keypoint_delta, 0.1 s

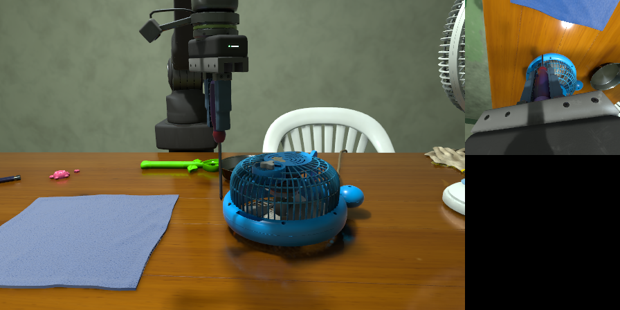R -24 88 505, 0 100 0, -45 0 89, 23. Camera 297, -1 27 96, 100 2 0

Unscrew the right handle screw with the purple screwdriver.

R499498487481499505521500495
